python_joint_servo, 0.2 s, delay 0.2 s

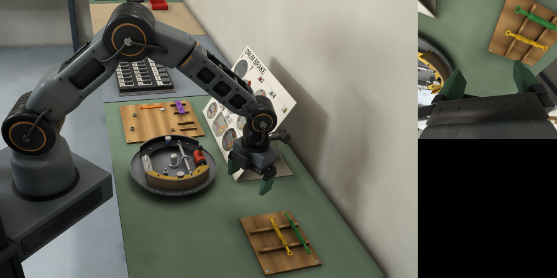R joints 52 38 91 0 52 -42, 369 -400 135, -1 1 -100, -17 -99 -1, 94. Torso joints 587. Base. Camera -394 -749 807, 70 44 -56, 57 -82 7
arm.servo_j([0.912, 0.670, 1.580, 0.000, 0.900, -0.740])
arm.gripper.move(0.094)
torso.move(0.587)
base.move(0.000, 0.000, 0.000)

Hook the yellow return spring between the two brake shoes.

arm.servo_j([1.032, 0.944, 1.222, -0.002, 0.986, -0.432])
